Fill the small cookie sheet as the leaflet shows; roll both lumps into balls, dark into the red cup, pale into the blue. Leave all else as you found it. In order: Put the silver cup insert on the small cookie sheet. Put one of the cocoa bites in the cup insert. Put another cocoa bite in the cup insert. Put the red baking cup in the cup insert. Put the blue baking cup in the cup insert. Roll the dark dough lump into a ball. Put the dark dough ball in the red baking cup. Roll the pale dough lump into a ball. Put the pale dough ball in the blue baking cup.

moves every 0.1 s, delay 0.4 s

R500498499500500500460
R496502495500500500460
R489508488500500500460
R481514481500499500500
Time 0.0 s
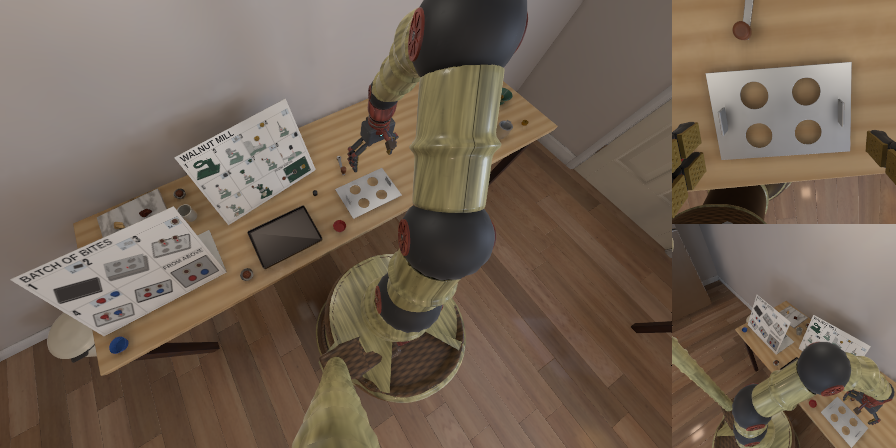C566 R536688394500600499590500543132e538542322

R474518476501498500500
R472522473501498500460
R472522472500499501460
R476519475500499501460
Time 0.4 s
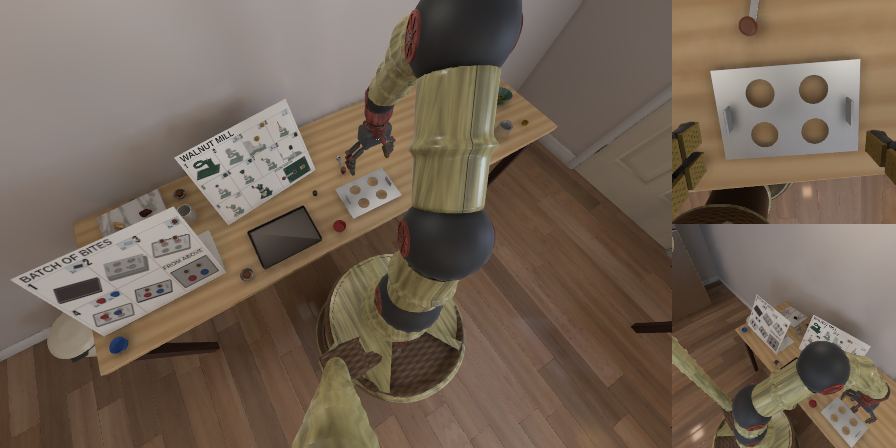C566 R534690392500600499590500543131e537543322

R481515481501499501460
R488508487500499501460
R495502494500499501460
R500499499500500501466
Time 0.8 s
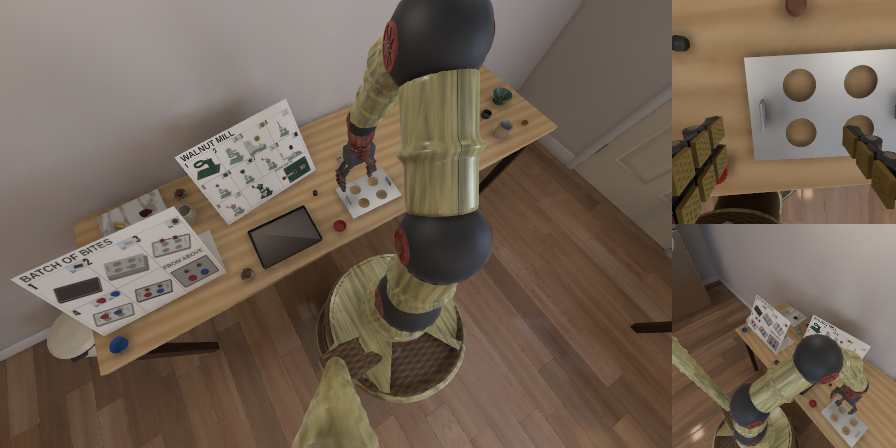C566 R523700382501600500589500545101e532544322

hold
hold
hold
hold
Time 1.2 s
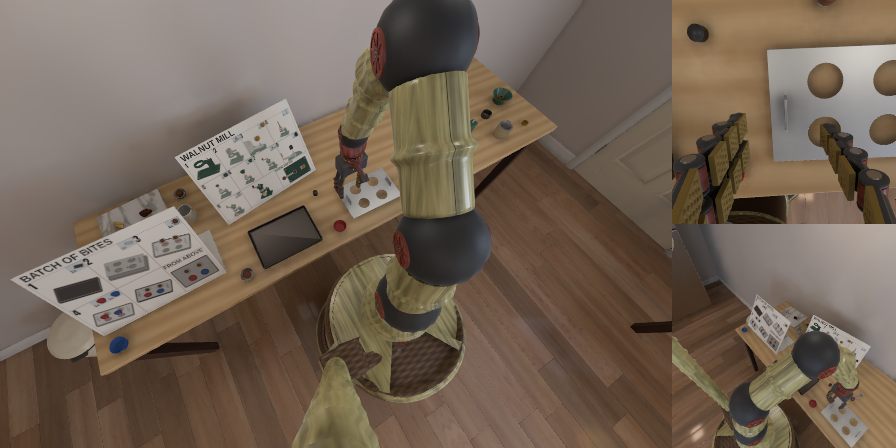C566 R517704376500600500589500546065e529545322

R501497499
hold
hold
hold
R500508499500500500484
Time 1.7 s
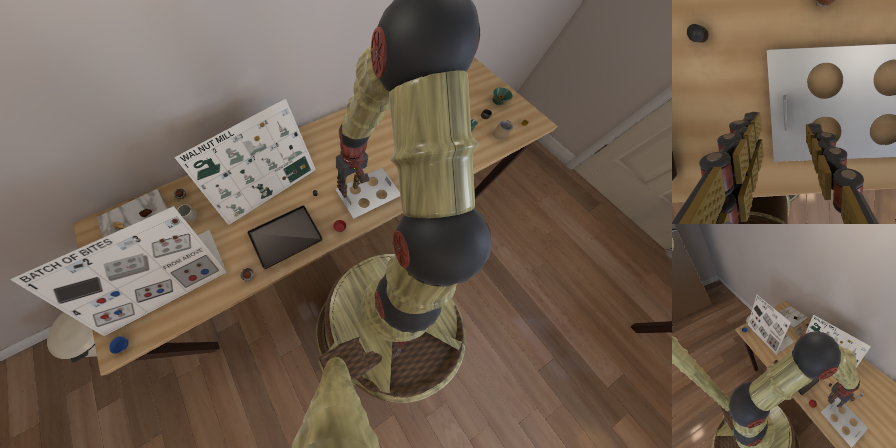C566 R517704376500600500589500546040e529545322

R500518499
R501524499
R501524500
R501523499
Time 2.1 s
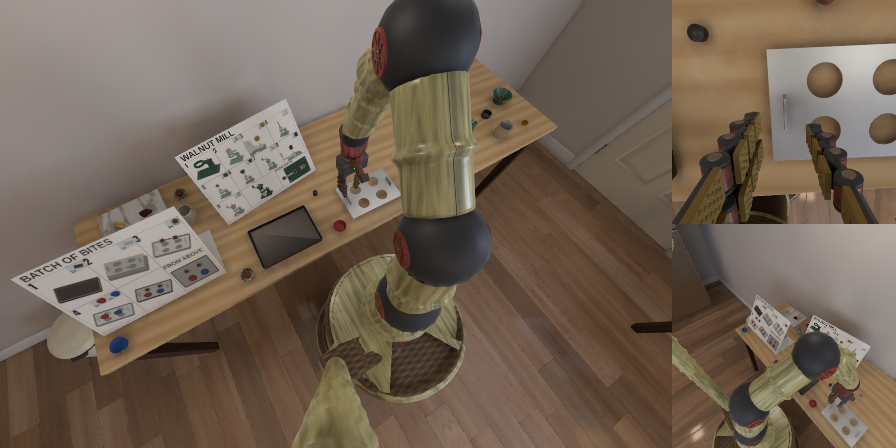C566 R517704376500600500589500546040e529545322

R501522499
R501520499
R500516499501500500475
R500513499
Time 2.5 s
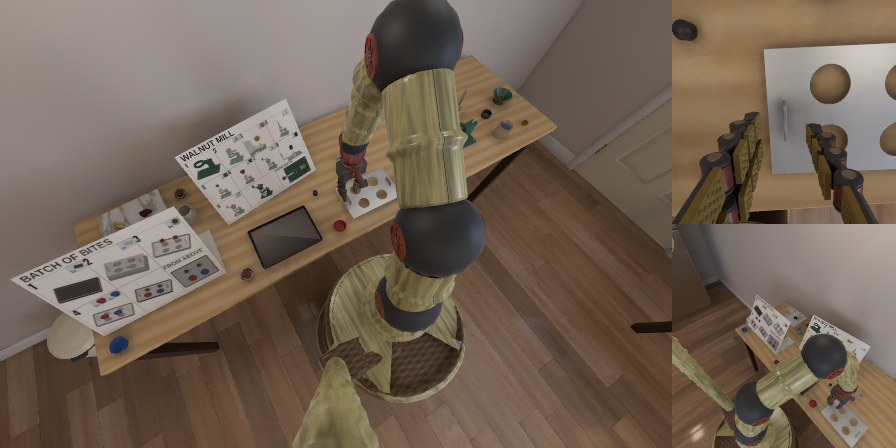C566 R517712376500600499589500546040e527551329

R500509499
R501504499500500500500
R501500499
hold
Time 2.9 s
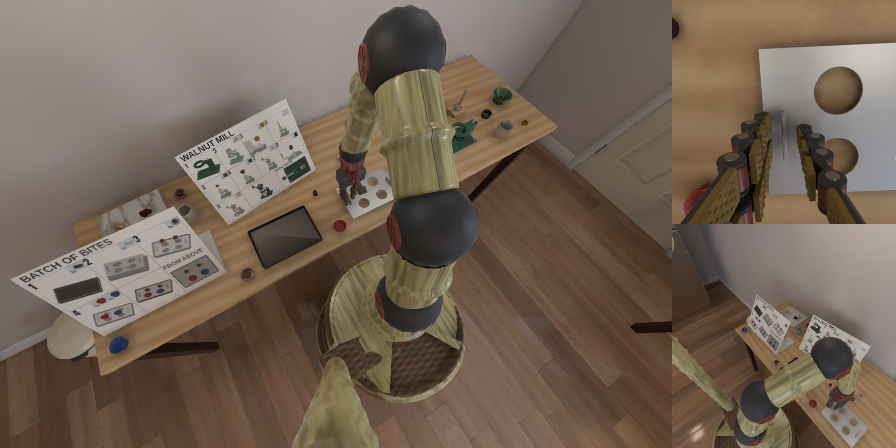C566 R517722376500600500589500546023e526557335

hold
R501490499
R501479497
R504469491
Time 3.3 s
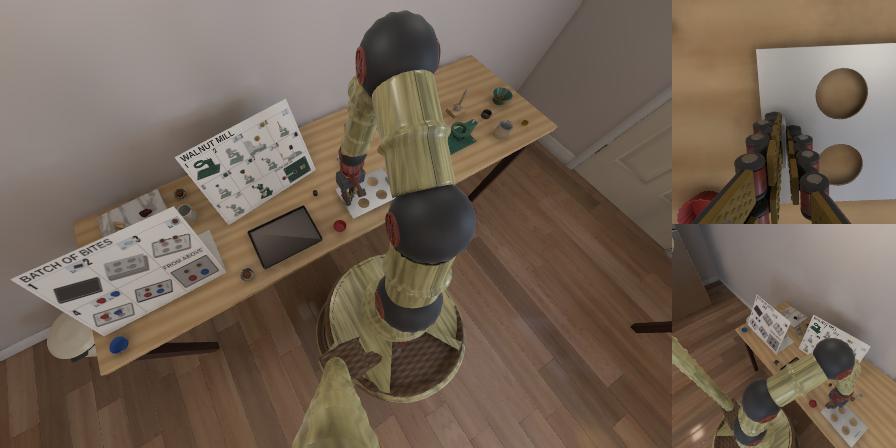C566 R517725377500600500589500546004e526559336

R508467482500499499500
R512476473
R514487468500499499500
R512495470500499500500
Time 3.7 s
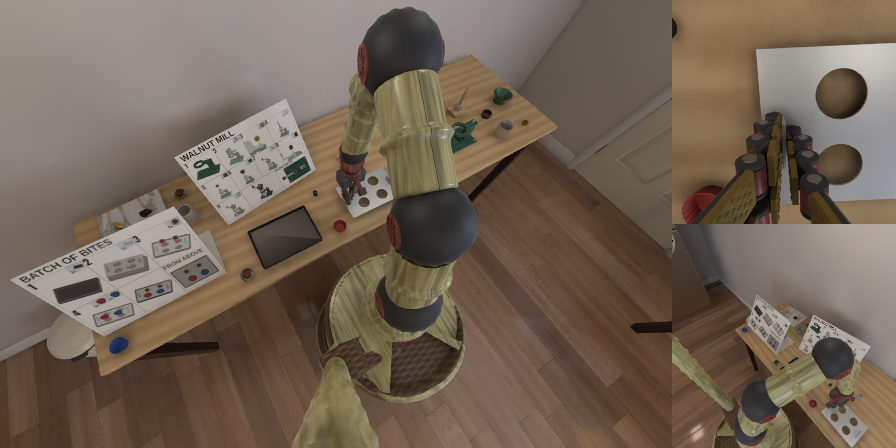C566 R517723376500600500589500546003e526556333

R509498478
R506499487499499499500
hold
hold
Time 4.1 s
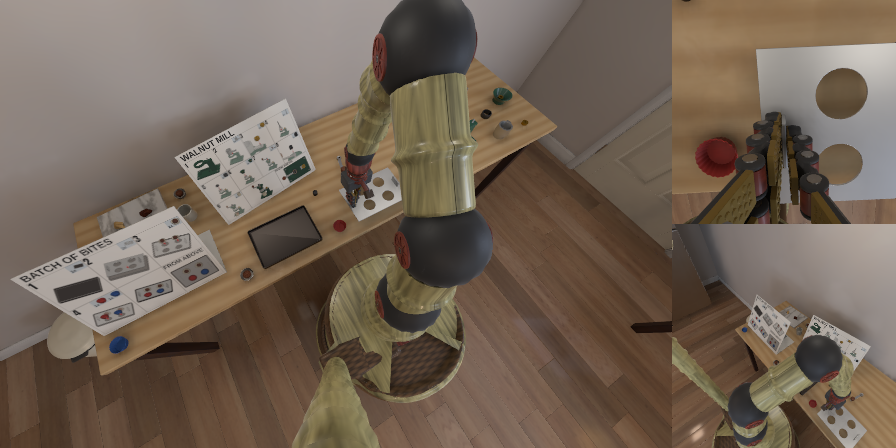C566 R521712366500600500588500547003e530547323

hold
hold
B500505500
B500514500
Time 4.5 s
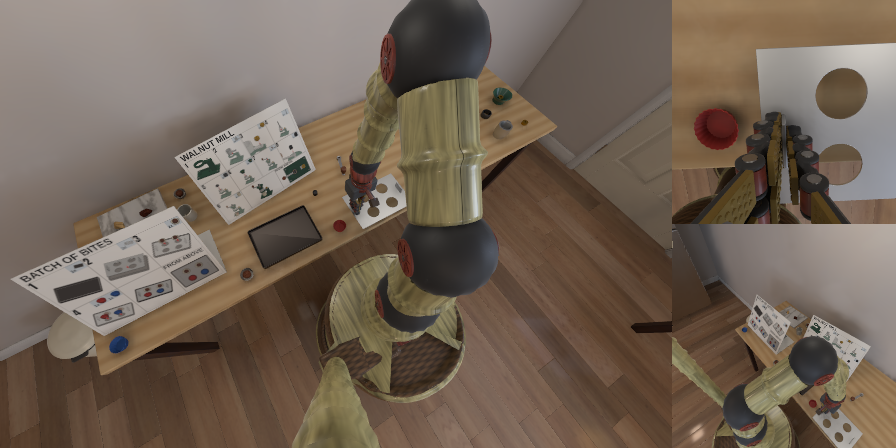C566 R524712360500600500588500548003e531546320

R499498499501500499500 B500525500
R497498498 B500534500
B500543500
B500550501
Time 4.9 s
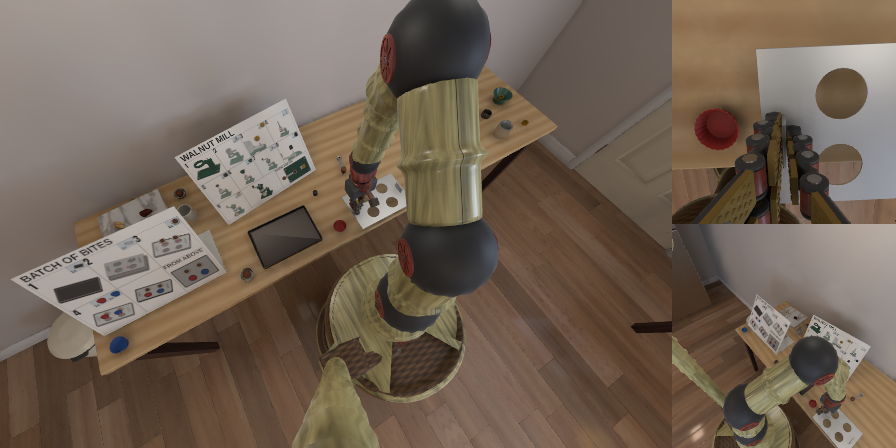C566 R523712360500600499588501548003e530546320

B500556501
B500561500
B500564500
B500564501
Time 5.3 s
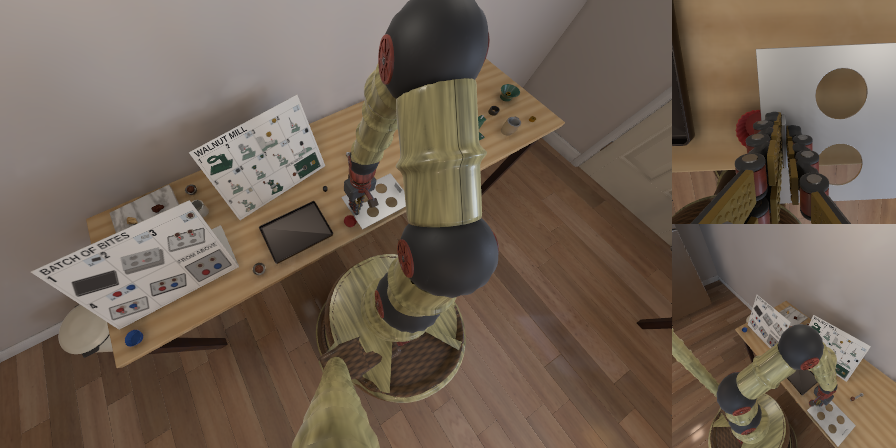C566 R523712360500600500588500548003e527546318

B500563501
B499561500
B499557500
B500551501
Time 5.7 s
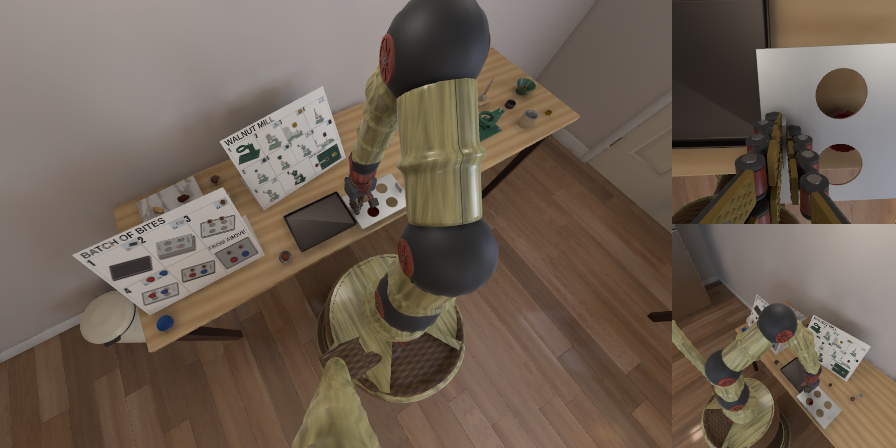C566 R524712360500600500588500548003e530546320

B500544501
B500535500
B500526500
B500516500
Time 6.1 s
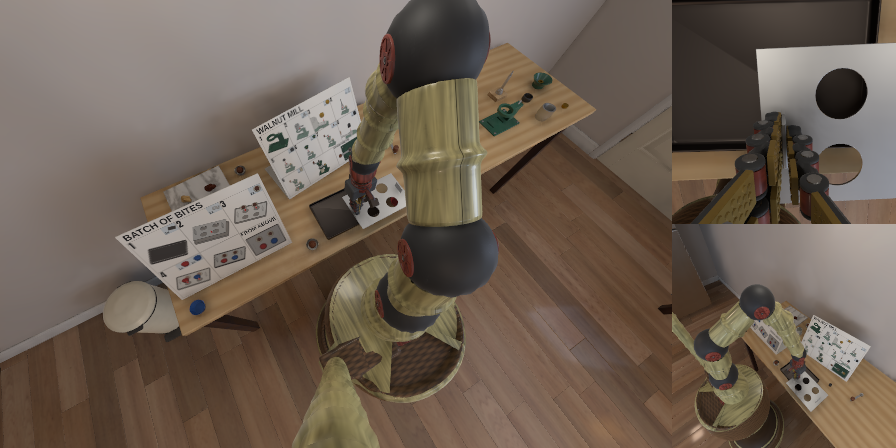C566 R524712360500600500588500548003e532546320

hold
hold
hold
hold
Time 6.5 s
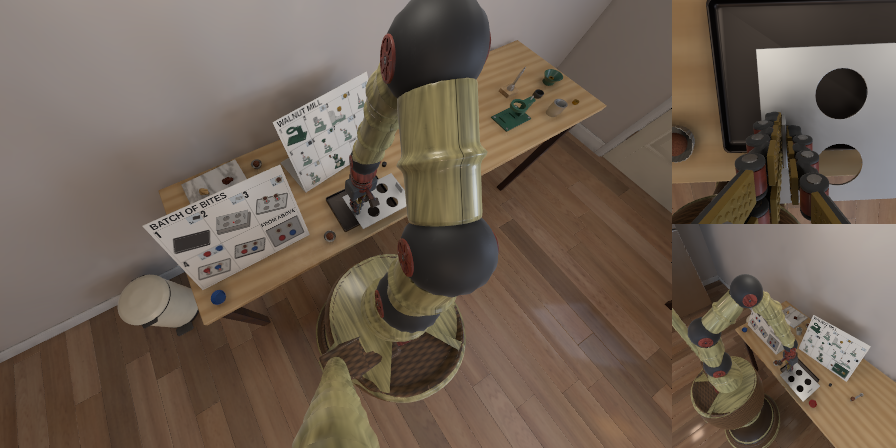C566 R525712361500600500588500548003e532546321

hold
R490502502
R481507507500501500500
R475511510
